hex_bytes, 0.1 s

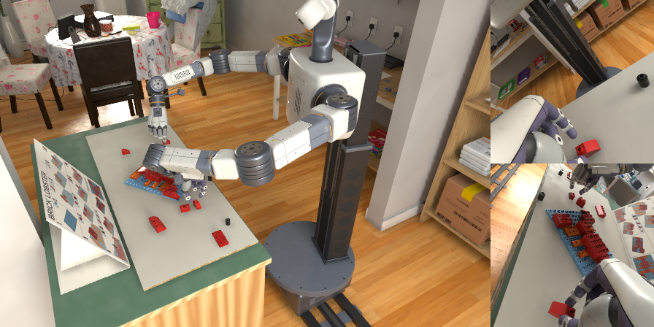R -344 828 1331, 0 100 0, 14 0 -99, 3, tips 15 32 124, 16 57 126, 7 44 67, -9 40 59, -21 40 53. L -177 835 969, 0 100 0, -82 0 -58, 13, tips 15 -27 124, 15 -67 125, 7 -43 74, -10 -40 66, -21 -39 60. Base. Camera 888, 0 58 81, 100 1 0

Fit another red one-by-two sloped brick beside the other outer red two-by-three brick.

800800800800800800FFF8008008008008008008008017F48008008007FC80A7F2800800800800800800DCA800800800800800800800800800800800800800800800800800800
